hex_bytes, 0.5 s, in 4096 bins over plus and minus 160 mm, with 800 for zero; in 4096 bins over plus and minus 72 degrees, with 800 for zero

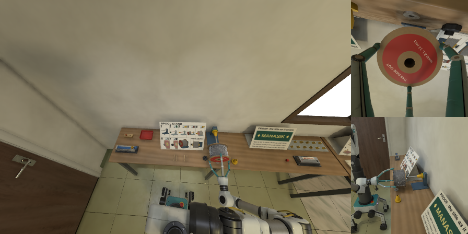R 367 1009 328, 6 -3 100, -94 -35 5, 173, tips 0 -94 199, 80 46 200, -80 45 200. Base. Camera 1905, -1 79 61, 100 1 0

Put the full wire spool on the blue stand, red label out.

82B7F4ACD80080080019680D8008008008008007F17FF7FF800800800
